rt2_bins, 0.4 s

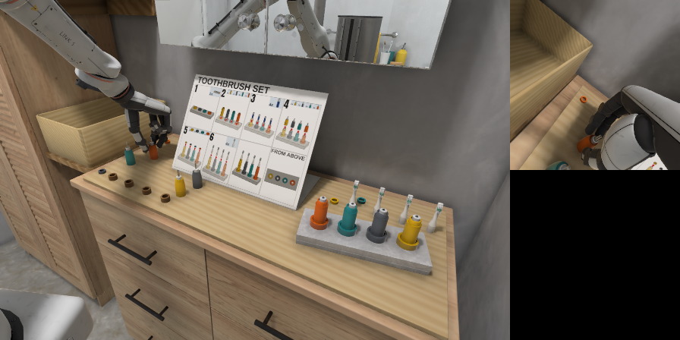R 742 32 65, -1 -1 -100, 92 -38 0, 24, tips 22 43 177, 34 87 179, 9 91 178, -14 57 94, -30 55 84. Camera -77 -392 455, 87 9 -49, 11 -99 2

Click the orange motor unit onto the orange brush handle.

0 128 128 126 128 128 128 232 128 129 128 128 125 127 128 123 128 128 128 128 128 128 128
